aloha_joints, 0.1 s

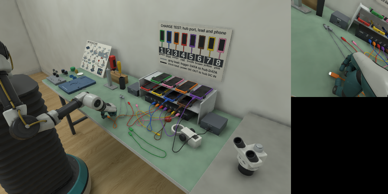R joints -11 33 107 33 -53 16, 407 -345 764, 1 21 -98, 100 -7 0, 10, tips 17 29 106, 18 65 108, 6 43 74, -10 41 65, -21 39 59. Torso joints 359. Base. Camera -79 -1121 1442, 62 58 -52, 66 -75 -4
[-0.186, 0.568, 1.863, 0.581, -0.930, 0.287, 0.10, 0.017, 0.029, 0.106, 0.018, 0.065, 0.108, 0.006, 0.043, 0.074, -0.010, 0.041, 0.065, -0.021, 0.039, 0.059, 0.359, 0.000, 0.000, 0.000]

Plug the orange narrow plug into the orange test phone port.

[-0.166, 0.550, 1.811, 0.629, -0.914, 0.189, 0.11, 0.017, 0.029, 0.106, 0.018, 0.065, 0.108, 0.006, 0.044, 0.073, -0.010, 0.041, 0.065, -0.021, 0.039, 0.059, 0.359, 0.000, 0.000, 0.000]
